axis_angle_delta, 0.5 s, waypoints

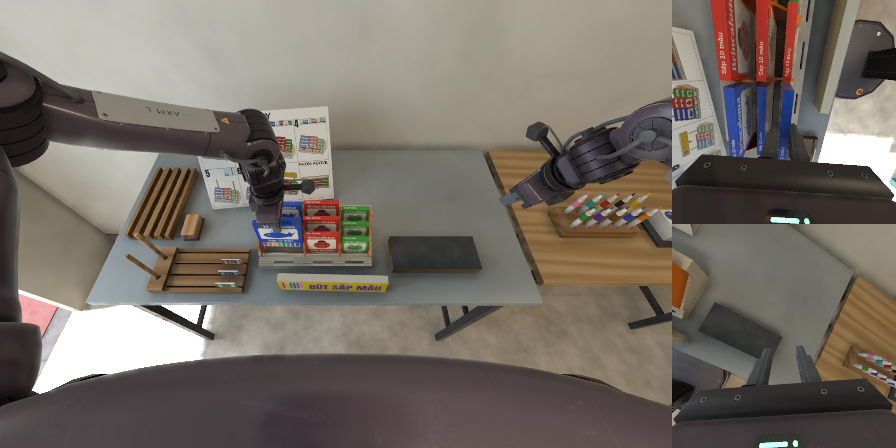R 511 -398 291, 38 0 -92, 52 -83 22, 34. L 500 149 183, 0 3 -100, -100 0 0, 12. Base. Head 0 57. Camera 126 -1 773, 54 0 -84, 0 -100 0

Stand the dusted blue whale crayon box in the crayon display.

right position: 0.0 -0.1 -0.1
left position: 0.1 0.3 -5.3; rotation: -1.00 -0.03 0.05 1.4; gripper: 0.0
base: 0.0 0.0 0.0
